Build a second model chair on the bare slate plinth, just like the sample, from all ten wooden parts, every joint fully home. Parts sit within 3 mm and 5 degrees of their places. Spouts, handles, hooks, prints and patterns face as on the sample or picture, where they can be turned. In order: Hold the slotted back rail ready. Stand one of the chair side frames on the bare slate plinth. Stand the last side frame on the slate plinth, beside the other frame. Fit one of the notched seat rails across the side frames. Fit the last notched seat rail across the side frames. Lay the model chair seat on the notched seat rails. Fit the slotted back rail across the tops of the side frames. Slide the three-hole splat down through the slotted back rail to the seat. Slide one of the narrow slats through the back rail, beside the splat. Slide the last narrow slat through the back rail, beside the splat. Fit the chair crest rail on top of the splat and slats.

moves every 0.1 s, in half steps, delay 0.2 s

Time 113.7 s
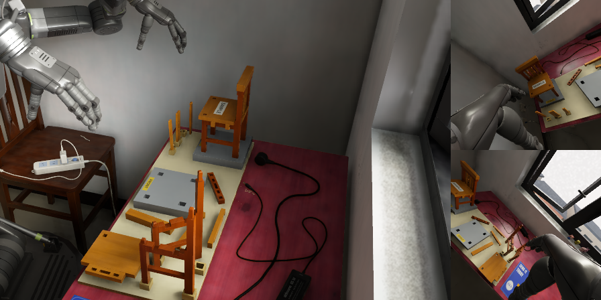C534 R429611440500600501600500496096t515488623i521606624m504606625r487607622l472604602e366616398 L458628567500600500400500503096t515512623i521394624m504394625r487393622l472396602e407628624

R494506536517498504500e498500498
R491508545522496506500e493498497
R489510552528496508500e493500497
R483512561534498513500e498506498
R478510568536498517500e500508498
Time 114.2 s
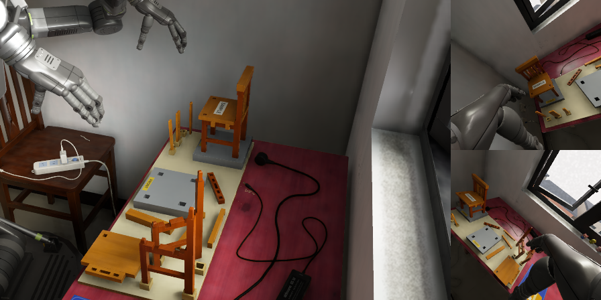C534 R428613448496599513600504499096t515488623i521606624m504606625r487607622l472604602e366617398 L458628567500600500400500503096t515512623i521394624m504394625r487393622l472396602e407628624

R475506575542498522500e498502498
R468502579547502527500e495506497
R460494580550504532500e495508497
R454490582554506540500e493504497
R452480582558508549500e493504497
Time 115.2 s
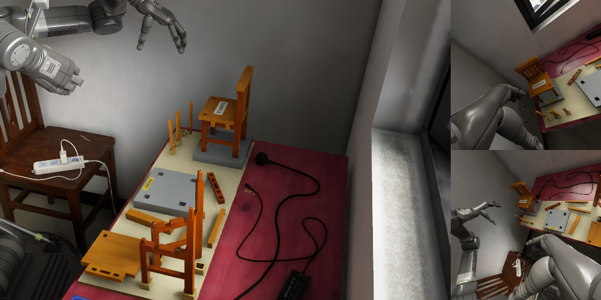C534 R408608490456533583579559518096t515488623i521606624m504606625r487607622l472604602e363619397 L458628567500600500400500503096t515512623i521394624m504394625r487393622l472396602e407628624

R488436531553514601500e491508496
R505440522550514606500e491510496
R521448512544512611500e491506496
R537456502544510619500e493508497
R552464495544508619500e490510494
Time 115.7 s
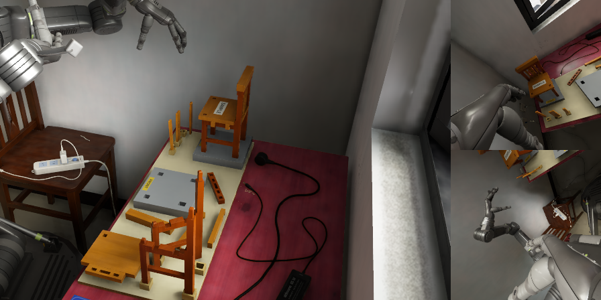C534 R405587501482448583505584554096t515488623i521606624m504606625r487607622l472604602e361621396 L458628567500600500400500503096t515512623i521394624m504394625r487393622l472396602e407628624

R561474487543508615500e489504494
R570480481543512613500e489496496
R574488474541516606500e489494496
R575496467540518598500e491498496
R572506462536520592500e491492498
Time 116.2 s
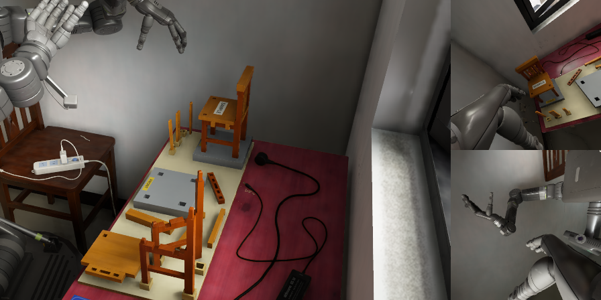C534 R425579497559441555446522581096t515488623i521606624m504606625r487607622l472604602e359622395 L458628567500600500400500503096t515512623i521394624m504394625r487393622l472396602e407628624

R562520464533520587500e494490499
R550534467529520586500
R534548470527518586500
R519554475524516583500
R506562482521512579500
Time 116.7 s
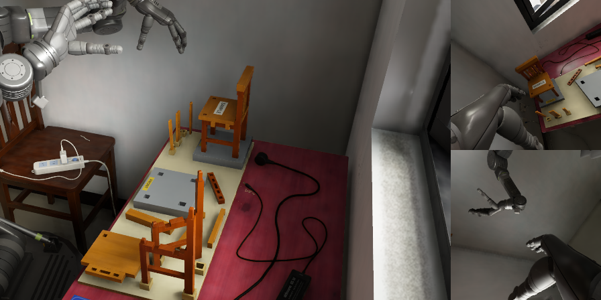C534 R444588486596499529473456586096t515488623i521606624m504606625r487607622l472604602e357619394 L458628567500600500400500503096t515512623i521394624m504394625r487393622l472396602e407628624

R493564487518510576500
R480564492516510572500
R471560496512510567500
R463552498511506561500
R459548501508504556500
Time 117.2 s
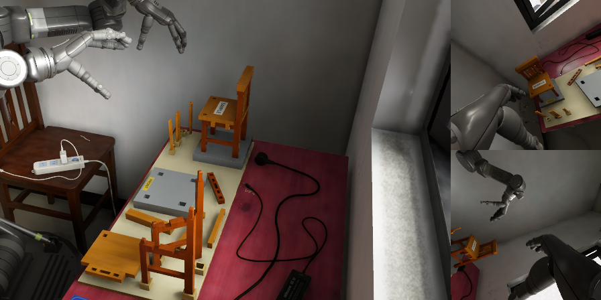C534 R443608482577559525523439576096t515488623i521606624m504606625r487607622l472604602e354617394 L458628567500600500400500503096t515512623i521394624m504394625r487393622l472396602e407628624

R457542501507504550500
R458534503505504544500e494490499 Le500498500
R460528503502502538500
R465520501501500533500
R470516502502500526500
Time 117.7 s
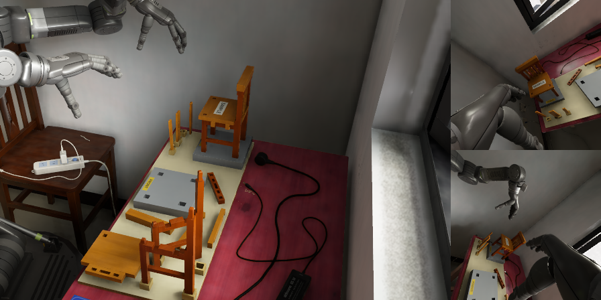C534 R431621481542586527553452570096t515488623i521606624m504606625r487607622l472604602e353617393 L458628567500600500400500503096t515512623i521394624m504394625r487393622l472396602e407628624

R476510503502500518500
R484504501501500512500
R492500502
hold
hold
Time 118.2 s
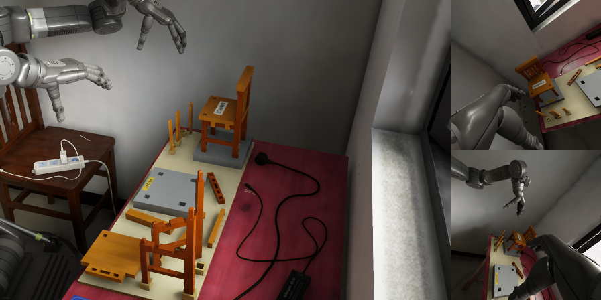C534 R424625482525593528561462569096t515488623i521606624m504606625r487607622l472604602e352616393 L458628567500600500400500503096t515512623i521394624m504394625r487393622l472396602e407628624

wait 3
R497496503
hold
hold
R496498501
hold
hold
R498494502
R498492502
hold
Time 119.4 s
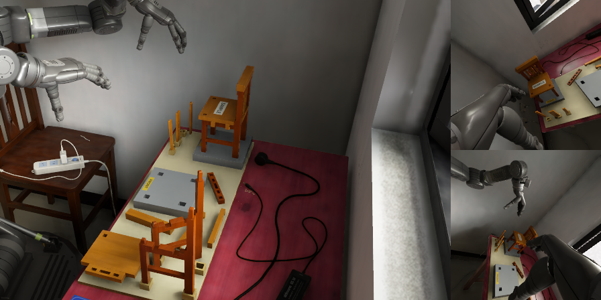C534 R424625482525593528561462570096t515488623i521606624m504606625r487607622l472604602e352616393 L458628567500600500400500503096t515512623i521394624m504394625r487393622l472396602e407628624

hold
hold
B503500497
B513499486
B527497471
B540494458
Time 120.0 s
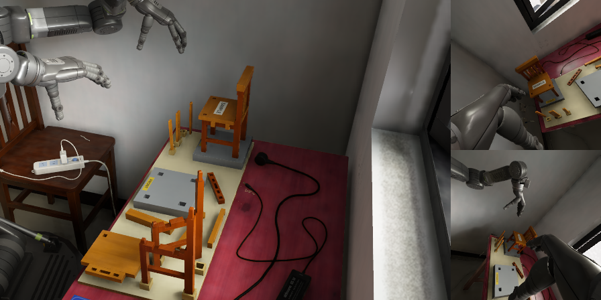C534 R424624482525593528561462569096t515488623i521606624m504606625r487607622l472604602e352616393 L458628567500600500400500504096t515512623i521394624m504394625r487393622l472396602e407628624

R514504496 B547493450
R507502496501500502500 B548493449
B543494455
B531496468
B516498482
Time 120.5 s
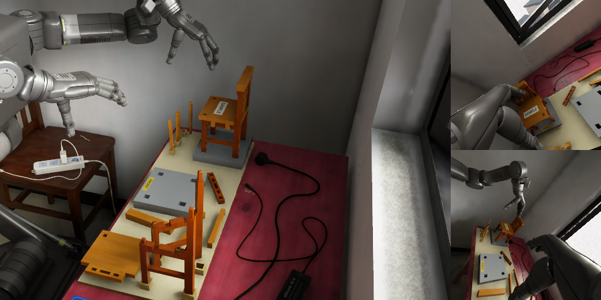C534 R437625462529593524572463559096t515488623i521606624m504606625r487607622l472604602e352616386 L484629541499600500402499519096t515512623i521394624m504394625r487393622l472396602e442628605

hold
hold
hold
hold
hold
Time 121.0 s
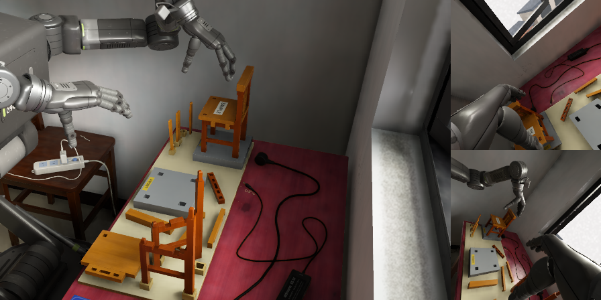C534 R439624454531593522575462554096t515488623i521606624m504606625r487607622l472604602e350616383 L491628529500600500403500525096t515512623i521394624m504394625r487393622l472396602e455628597

hold
hold
hold
hold
hold
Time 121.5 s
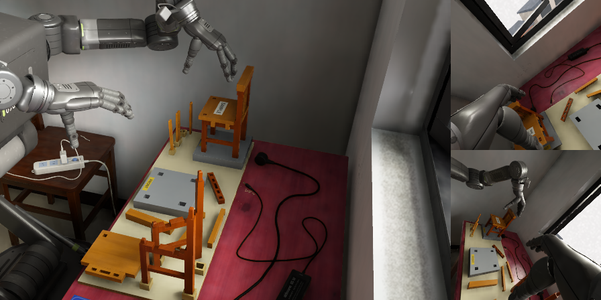C534 R440624454530593522575463554096t515488623i521606624m504606625r487607622l472604602e351616383 L493628529500600500403500525096t515512623i521394624m504394625r487393622l472396602e455628596

hold
Li501500500r500511501l500502501
Li502500500m501500500r500542494l502524507
Li502500500m502500500r502564467l506554496
Lr503552448l507562468
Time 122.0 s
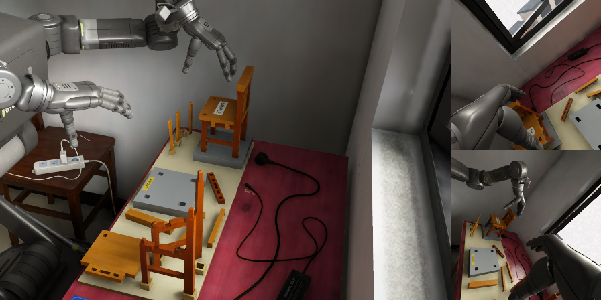C534 R440624454530593522575462554096t515488623i521606624m504606625r487607622l472604602e351616383 L492628529500600500403500525096t515512623i521394624m504394625r488395622l472396602e455628596

Lr502524453l504539454
Li501500500l502512462
Lr500500493
Lr500500498
Lr500500498l500500498
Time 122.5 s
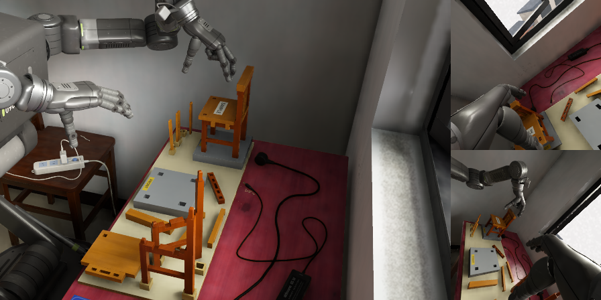C534 R440624454530593522575462554096t515488623i521606624m504606625r487607622l472604602e351616383 L492628529500600500403500525096t515512623i523394624m506394625r490460569l478462565e455628596

Ri501500500r500489501l500498501
Ri502500500m501500500r500458494l502476507
Rm502500500r502436467l506446496
Ri502500500m502500500r503448447l507438468
Rr502475456l504461454
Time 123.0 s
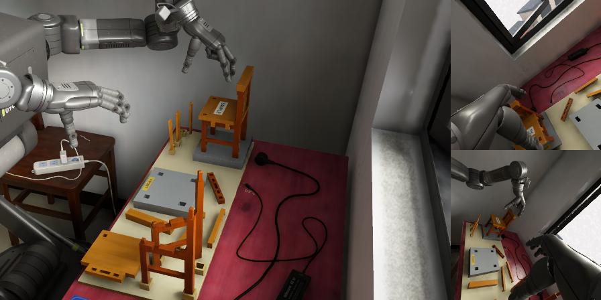C534 R440624454530593522575462554096t515488623i522605624m504606625r487579620l473590608e351616383 L492628529500600500403500525096t515512623i524395624m506394625r490460566l478461560e455628596

Rl502488462
hold
Ri500498501r500501495l501501494 Li500502501
R514506502503494505500t500506501i500491501m500494500 L498502505496508502500t500494501i500509501m500506500e495502513
R538520502506484517500t500511501i500486501m500488500l500500499 L497506508492522502500t500489501i500515501m500512500e488502536
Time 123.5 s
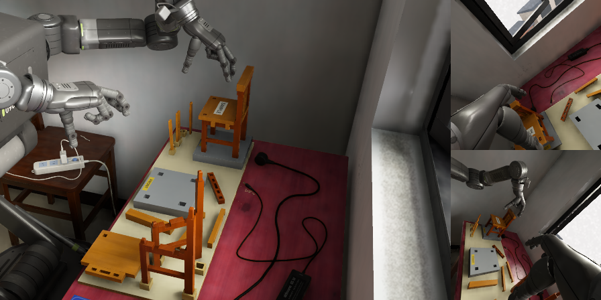C534 R440624454530593522575462554096t515488623i524605624m506606625r490539570l479539561e351616383 L492628529500600500403500525096t515512623i524395624m506394625r490460566l478461560e455628596

R554530503507478525500t500511501i500488500m500488500 L499510512488530503500t500489501m500512500
R558532506508478527500t500513500i500490499m500488500 L500512513486532504500t500487500i500510499m500512500
R560532505507478525500t500513500i500489500m500488500 L500512513486532504500t500487500i500511500m500512500
R556532503505478526500t500513500i500488500m500488500 L497512512488532503500t500487500i500512500m500512500
R554530503505476526500t500513500i500487500m500488500 L496510511488532503500t500487500i500513500m500512500
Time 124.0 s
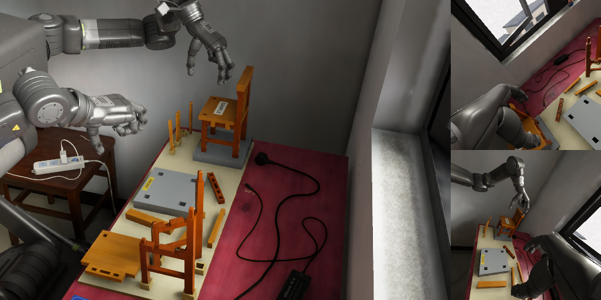C534 R451631455508595531572473564072t515503624i524588625m506591625r490540566l479539560e365615385 L492631531496600492411500546072t515497624i524412625m506409625r490460566l478461560e452631604

R557530504505476526500t500511500i500488500m500488500 L499510512487532506500t500489500i500512500m500512500e486518522
R559532504504478527500t500510500i500490500m500488500 L499512512488532508500t500490500i500510500m500512500
R559534504503478525500t500509500i500495500m500493500 L499512512490532507500t500491500i500505500m500507500
R541524503502484519500t500502500i500497500m500495500 L498512510490532507500t500498500i500503500m500505500
R516508501t500503500m500497500 L498512510490532507500t500497500m500503500
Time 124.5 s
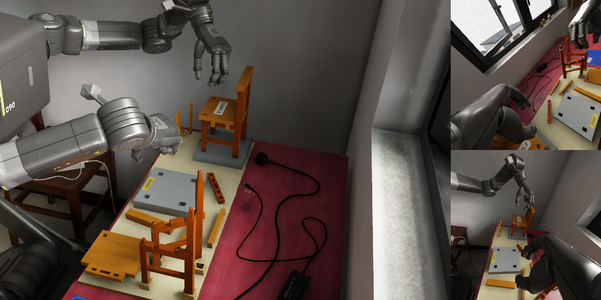C534 R466640455477591534561486578036t515520624i524570625m506572625r490540566l479539560e390617395 L492634533488598484429503571036t515480624i524430625m506428625r490460566l478461560e448636610

Rt500503499i500497499m500497499 L495510509490532507500t500497499i500503499m500502499
Rt501517496i499491498m500492497r500500497l500500498 L494510507491532509500t501484496i499508498m500507497r500499498l501499498
Rt500502500i500499500m500499500r500500499l501500500 L499512507491532509500t500498500i500501500m500501500r500499500l501500500
R500498500500500500500t501510498i499496499m500495499r500500498l500500499 L502514508492532510500t501491498i499504499m500505499r500500499l501500499
Rt499493502i500505501m500504502r500500501l500500501 L500512509492532510500t499507502i500495501m501497502r500500501l500500501
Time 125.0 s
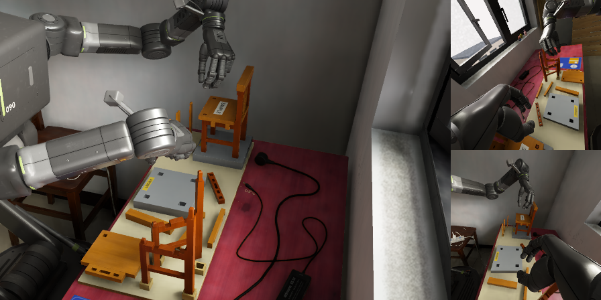C534 R469642456470589534558489581017t516531623i523563624m506565624r490540565l478539559e399619401 L491638536475595480453506588019t516469623i523436624m506435624r490460565l479461559e448641609

Rl500500501 L499510507493532510500
Ri501504501 L499510507493532510500r500500501
R497498499 L496512506493530510500m500499500
L495510504494524507500
hold
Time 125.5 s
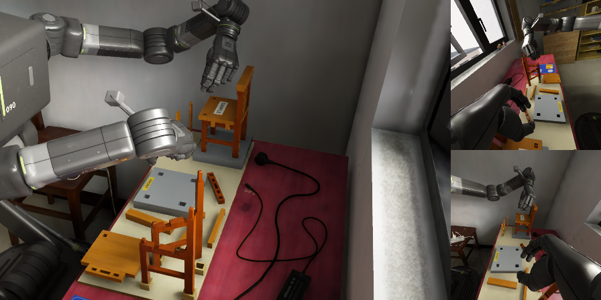C534 R470642456470589534557489581026t515526624i524567625m506568626r490540566l479539560e399619401 L491642538460590483481510598027t515474624i523432625m507432625r490460566l479461560e451642603

L498498501
hold
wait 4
L498496501
R497498499 L496496502
hold
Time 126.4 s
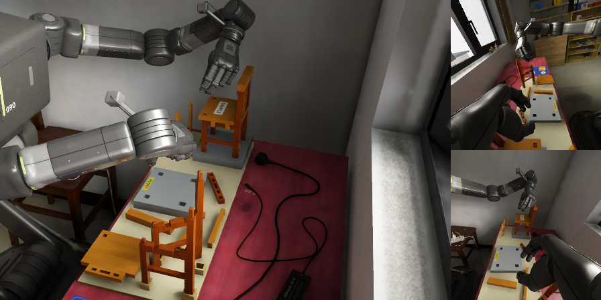C534 R470643456470589534558489581027t515526624i524567625m506568626r490540566l479539560e399619401 L491643538457589485488511599027t515475624i523432625m507432625r490460566l479461560e452642600

hold
L497500497500498500500m500499500
L490514492504486498500t500502500i500498500m500498500
L482530484506472495500
L478536481506466493500
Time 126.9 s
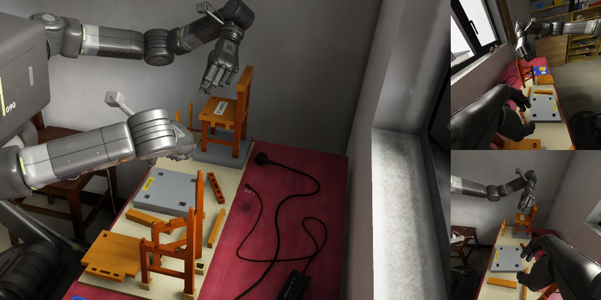C534 R470643455470589534557489581027t515526624i524567625m506568626r490540566l479539560e399619401 L490643538458589484486511598028t515475624i523432625m507432625r490460566l479461560e452642600

L478536481506464493500
L477536480506464493500
L479538479506466493500
L481536478506466493500e478514532
Re500494500 L484536479507466492500e481510526
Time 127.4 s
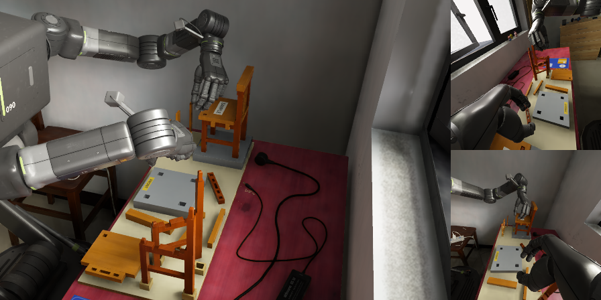C534 R470643455470589534558489581027t515526624i524567625m506568626r490540566l479539560e399619401 L485653532470593478456507590031t514476624i523430625m507431625r490460566l479461560e445650610

L485536478508466494500
L489534476506466495500
L494532477506466495500
L498532477509464496500
L503532474509464496500
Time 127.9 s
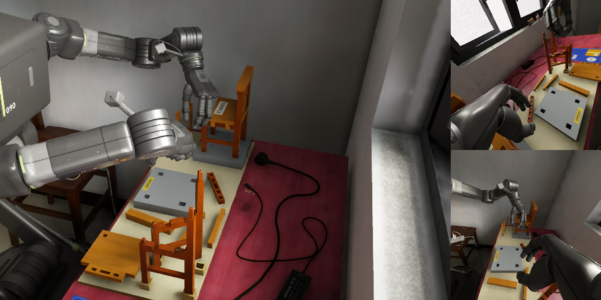C534 R470643455470589534557489581027t515526624i524567625m506568626r490540566l479539560e399618401 L483664526482596477430505572031t514476624i523430625m507431625r490460566l479461560e440654616

L508530474507466497500
L511530475508466498500
L515528475510466498500
L519528474510466498500
L522528472511464499500
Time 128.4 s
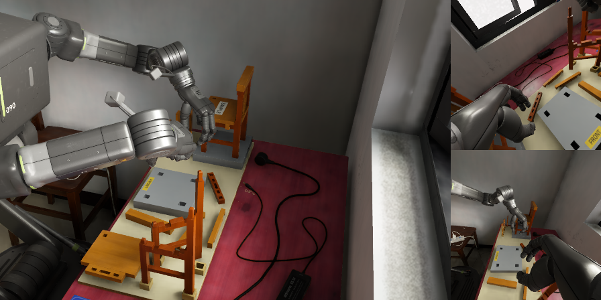C534 R470643455470589534557489581027t515526624i524567625m506568626r490540566l479539560e399618401 L485673520492598481411502545031t514476624i523430625m507431625r490460566l479461560e442658610

L525526473509466500500
L525526473509466500500
L525528473511466499500
L525528473511464499500
L525528473511464499500
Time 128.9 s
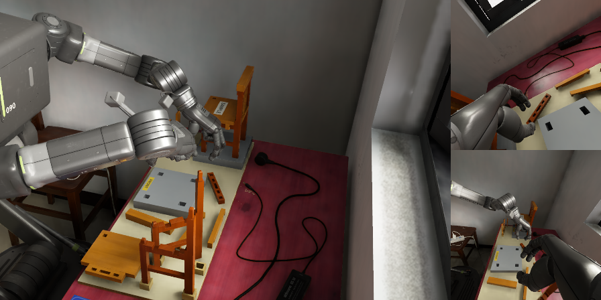C534 R470643455470589534557489581027t515526624i524567625m506568626r490540566l479539560e399618401 L492681512497599488401499515031t514476624i523430625m507431625r490460566l479461560e447661595

L525526473511466499500
L525526473508466498500
L524530476508468498500
L517536483506478499500
L510540489504486500500e497504470
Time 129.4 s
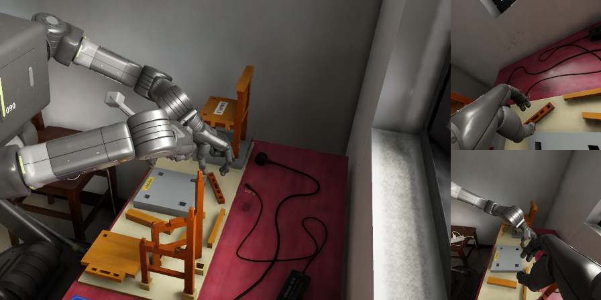C534 R470643455470589534557489581027t515526624i524567625m506568626r490540566l479539560e399618401 L500689505500600496402499482031t514476624i523430625m507431625r490460566l479461560e450662576

L503526497502492499500e498502486
L501506502
hold
hold
hold
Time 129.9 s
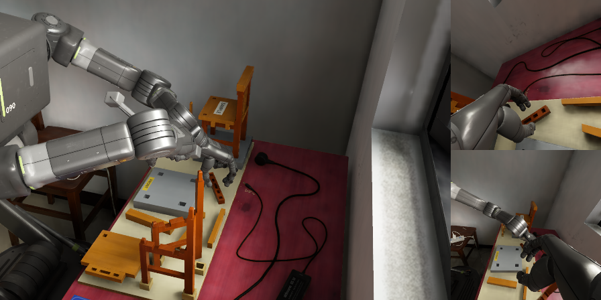C534 R470643455470589534557489581027t515526624i524567625m506568626r490540566l479539560e399618401 L502696503500600499404500472031t514476624i523430625m507431625r490460566l479461560e449662569

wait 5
L500514504
L502532504
L502538504501500502500
L499530503
L498518501
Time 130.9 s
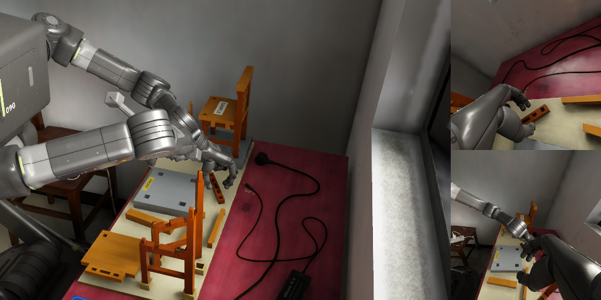C534 R470643455470589534557489581027t515526624i524567625m506568626r490540566l479539560e399618401 L503700503500600500404500472031t514476624i523430625m507431625r490460566l479461560e448664569

hold
hold
Lt501499500
Lt501497500i501502500m500502500
Lt501495500i500504500m500504500
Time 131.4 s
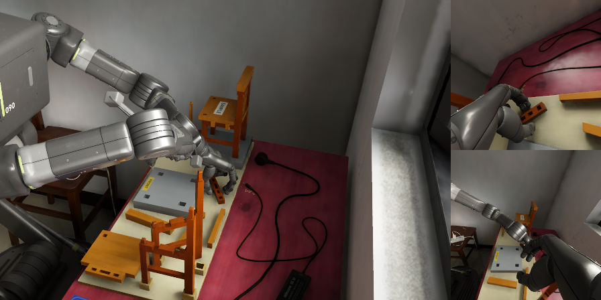C534 R470643455470589534557489581027t515526624i524567625m506568626r490540566l479539560e399618401 L503703503500600500404499472031t514477624i523430625m506431625r490460566l479461560e448665569

hold
Lt501494500i500504500m500505500
Lt501494500i500505500m500505500
Lt501494500i500504500
Lt502493499i500504500m500505500
Lt502492499i500505500m500505500
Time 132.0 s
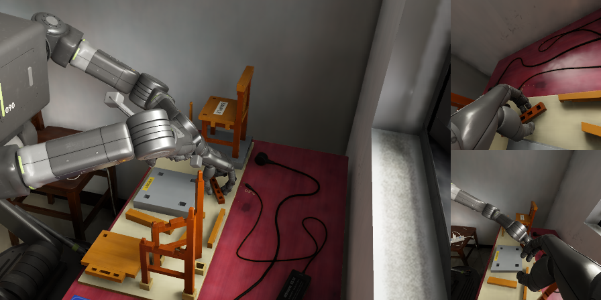C534 R470643455470589534557489581027t515526624i524567625m506568626r490540566l479539560e399618401 L502703503499600499404499472024t513475625i524435625m506436625r490460566l479461560e448665569

Lm500505500
Lt502492499i500505500m500505500
R499498503 Lt502491499i500505500m500505500
Lt502496499i500505500m500499500
Li500505500m500499500
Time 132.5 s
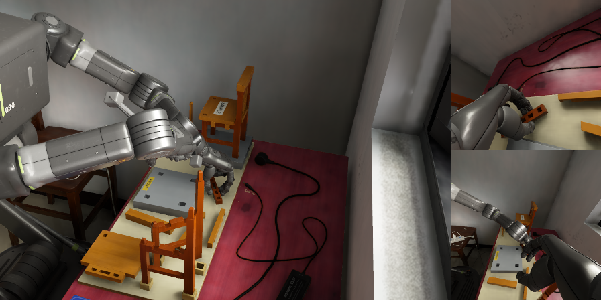C534 R470643455470589534557489581027t515526624i524567625m506568626r490540566l479539560e399618401 L502703503499600499404499473017t513474625i524442625m507443626r490460566l479461560e448665569

Lt502489498i499502499m500503499
L497506503t503479495i498505498m499508497r500500498l500500498
Lt503471491i498508496m499512495r500500497
Lt504471490i498511495m499511494l501500497
Lm499511494r500500497
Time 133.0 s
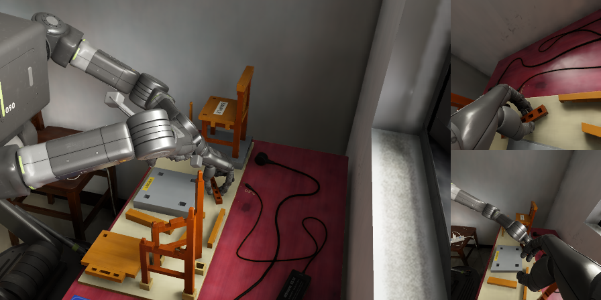C534 R470643455470589534557489581027t515526624i524567625m506568626r490540566l479539560e399618401 L503703503499600499404499472014t513473625i523445626m507444626r490460566l479461559e448665569

Lt504472491r500500497l501499498
Ll501500498
Lr500500497l500500498
hold
Lr500499497l500500498
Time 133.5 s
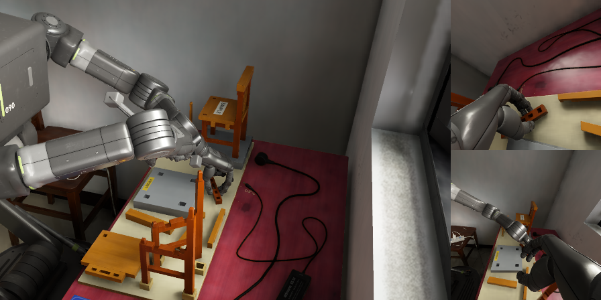C534 R470643455470589534557489581027t515526624i524567625m506568626r490540566l479539560e399618401 L502703503499600499404499473012t514472625i524445625m506445625r490460561l479460556e448665569

hold
Lr500499498l500499498
hold
hold
Lt502480495r500499499l501501503
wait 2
Li498509496l501501502
Lm499510495
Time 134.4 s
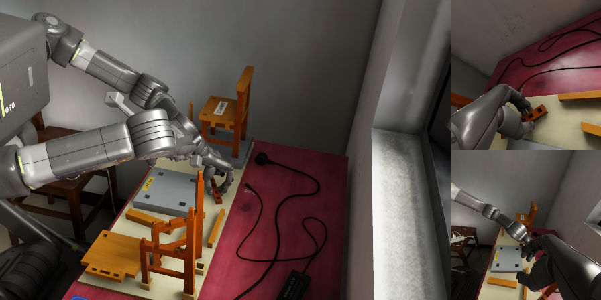C534 R470643455470589534557489581027t515526624i524567625m506568626r490540566l479539560e399618401 L502703503499600499404499472013t513473625i524446625m506445625r490458557l479460554e448665569

Lt502484496l502501501
hold
hold
hold
L497490503
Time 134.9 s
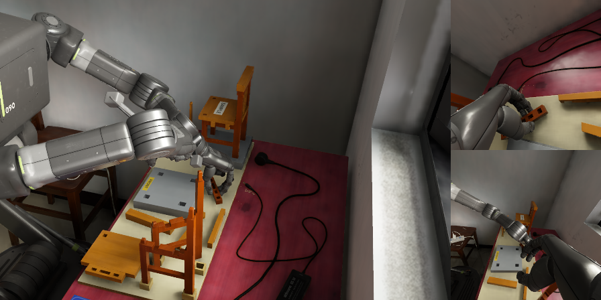C534 R470643455470589534557489581027t515526624i524567625m506568626r490540566l479539560e399618401 L503703503499600499404499472013t513474625i524447624m505446624r490458557l480462556e448665569

L497478503
L499476503l500502502
hold
hold
Ll501501502
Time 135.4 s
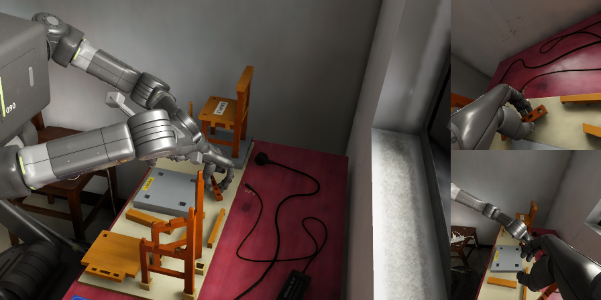C534 R470643455470589534557489581027t515526624i524567625m506568626r490540566l479539560e399618401 L503700503499600500404499472013t514474625i524447624m505447624r490458557l480462556e448664569

Ll501501502
Ll501501502
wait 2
R500506496496488491500 L499458503496516500500
R502514490490476483500 L499418503491530500500e517468536
R502516490488472479500 L500402504488536499500e519460540
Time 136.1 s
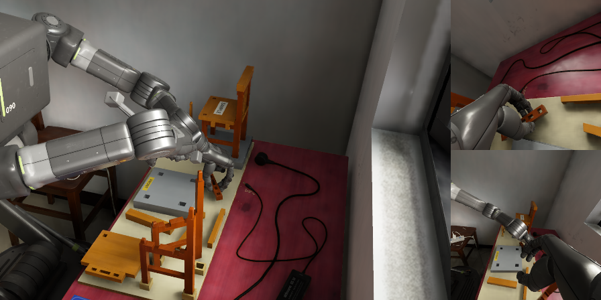C534 R470643455470590533557489582027t515526624i524567625m506568626r490540566l479539560e399618401 L502700503499600500404499474013t514474625i524447624m505447624r490458557l480465560e448664569

R502516490488472479500 L498404505489536501500e516462534
R503516488489472481500 L500404504491536500500
R502516486491472480500 L499402503488536499500
R502516486490474478500 L499404503489536501500
R500518487492474477500 L499402503489536501500
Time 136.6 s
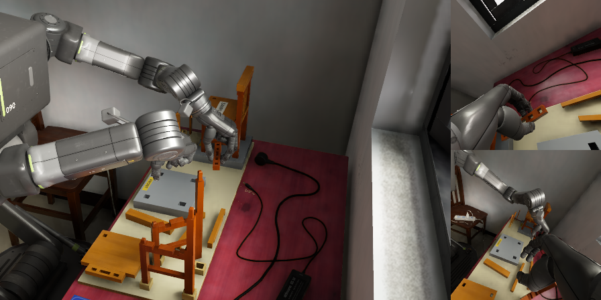C534 R471648451480596518534489593027t515526624i524567625m506568626r490540566l479539560e402619403 L503676503499600492400499504013t514474625i524447624m505447624r490458557l480465560e452655578

R500518487492472477500 L499404503489536501500
R501518484494472478500 L499406503489534501500
R502516486496472478500 L499404503489534501500
R501518484496472478500e497504497 L499404503490536498500e511450499
R500518485496474478500 L499408507490536498500
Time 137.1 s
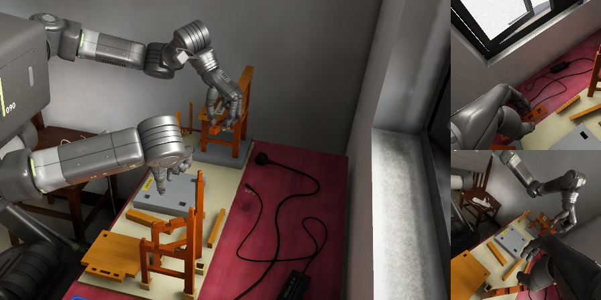C534 R473653446499600508504492600027t515526624i524567625m506568626r490540566l479539560e402621403 L503648503493598482408501539013t514474625i524447624m505447624r490458557l480465560e455645582

R500516485498474477500 L496414515489536501500
R501518484500472476500 L490430527490536502500
R501518484500472476500 L486448542490534502500
R501520484501474478500 L481468564491536504500
R502522486502476479500 L475486580492536506500
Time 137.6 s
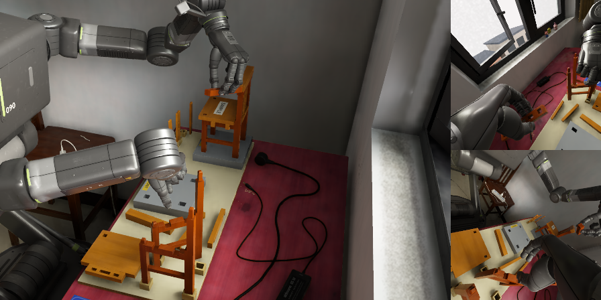C534 R474658442517598508480495598027t515526624i524567625m506568626r490540566l479539560e401624402 L502628506487596477424505565013t514474625i524447624m505447624r490458557l480465560e457634583

R507530490500480485500 L471498589492536506500
R509532496499486489500 L471500589493536508500
R504522500 L473506585494536507500
R501506502 L476516573494536507500e487506539
L481536553495536509500e487508535
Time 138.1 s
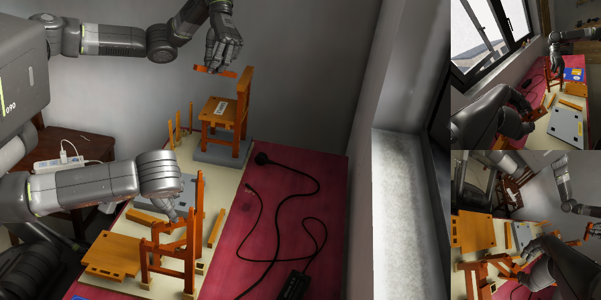C534 R477666438531594514460500592027t515526624i524567625m506568626r490540566l479539560e400629401 L495624526475594476449509586013t514474625i524447624m505447624r490458557l480465560e455636594

L487556535496534511500e490510522
L496576515495534509500e494518507
L499580503497532508500
L499550498498520505500
L499516498
